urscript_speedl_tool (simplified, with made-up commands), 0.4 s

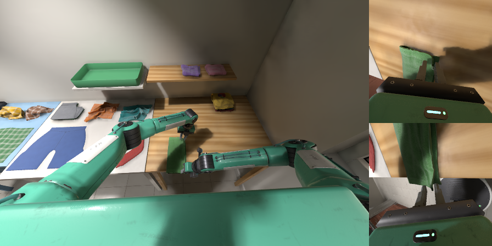R 1 759 227, -51 86 7, 86 50 7, 20. L -13 758 460, -24 96 -15, 97 24 3, 20. Base. Head -3 52. Camera 793, 0 79 62, 100 0 0

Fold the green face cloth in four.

right: speedl(in_tool([0.002, 0.028, -0.016, 0.00, 0.00, 0.00]), a=5)
right: rq_move(209)
left: speedl(in_tool([-0.001, 0.029, -0.005, 0.00, 0.00, 0.00]), a=5)
left: rq_move(208)
set_base([0.000, 0.000, 0.000])
set_head([0.00, 0.00])
